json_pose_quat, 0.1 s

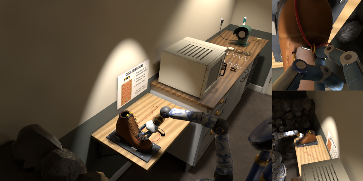R 605 56 913, 46 27 -85, 28 86 43, 18, tips 0 28 103, 8 0 144, -9 11 147. Base. Camera 120 1125 2038, 38 -75 -54, -87 -48 5
{"arm": {"position": [0.605, 0.056, 0.913], "rotation": [0.208, 0.192, 0.941, 0.184], "gripper": 0.018, "thumb": [0.000, 0.028, 0.103], "index": [0.008, 0.000, 0.144], "middle": [-0.009, 0.011, 0.147]}, "base": [0.000, 0.000, 0.000]}

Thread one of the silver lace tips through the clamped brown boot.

{"arm": {"position": [0.602, 0.058, 0.920], "gripper": 0.013, "index": [0.007, 0.004, 0.146], "middle": [-0.006, -0.002, 0.147]}, "base": [0.000, 0.000, 0.001]}
